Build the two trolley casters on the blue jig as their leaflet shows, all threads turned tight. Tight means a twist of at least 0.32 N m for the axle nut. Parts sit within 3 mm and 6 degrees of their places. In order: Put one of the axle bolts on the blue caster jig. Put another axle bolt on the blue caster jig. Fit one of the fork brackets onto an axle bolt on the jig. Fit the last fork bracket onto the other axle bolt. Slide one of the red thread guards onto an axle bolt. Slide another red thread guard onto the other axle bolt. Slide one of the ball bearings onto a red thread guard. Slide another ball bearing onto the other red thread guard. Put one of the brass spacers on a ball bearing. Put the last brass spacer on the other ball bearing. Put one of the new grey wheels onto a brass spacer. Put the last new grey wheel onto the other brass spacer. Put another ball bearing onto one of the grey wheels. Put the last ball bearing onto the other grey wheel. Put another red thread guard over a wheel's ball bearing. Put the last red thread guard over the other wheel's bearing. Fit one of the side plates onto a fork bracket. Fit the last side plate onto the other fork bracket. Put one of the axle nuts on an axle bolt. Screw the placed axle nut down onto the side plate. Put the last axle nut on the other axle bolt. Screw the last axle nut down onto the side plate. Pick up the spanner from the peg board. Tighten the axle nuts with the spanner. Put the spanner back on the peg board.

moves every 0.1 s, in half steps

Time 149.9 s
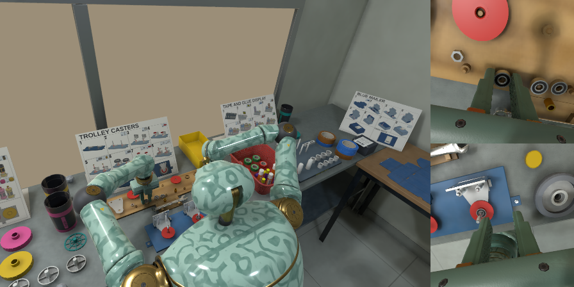C535 R517698441499600499583501555028e584630459 L447727446500600499583500556021e425656379

R556474593
R553476590 L500498500
R549476584503500499496
R540482565
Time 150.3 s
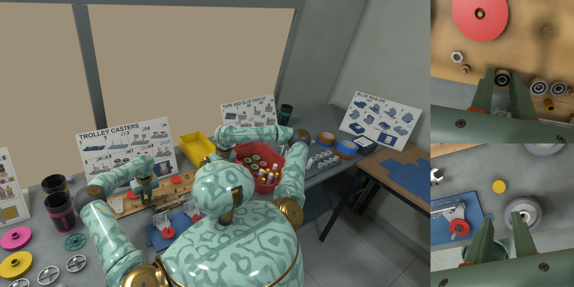C535 R528693460499600499583501556024e599635458 L447727446500600499583500556021e425656379

R529488545
R516494524
hold
hold
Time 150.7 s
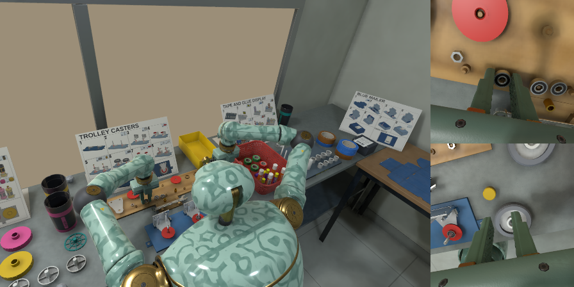C535 R531692464500600500583501555024e603636458 L447727446500600499583500556021e425656379

R501498498
R498500499 L501496498
R481508498 L501484498
R459516500 L500466500
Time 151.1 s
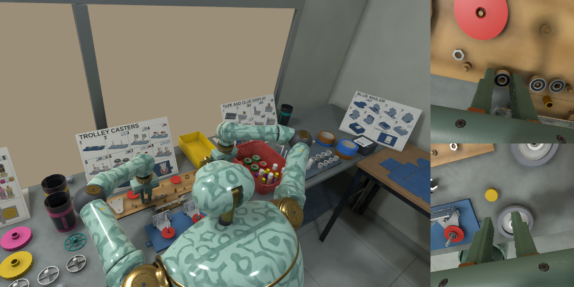C535 R528694464500600500583500556024e601636458 L447725446500600499583500556021e425655379

R433526500 L500446500
R413536500 L502430496
R402542500 L515424480
R399542498 L532430461
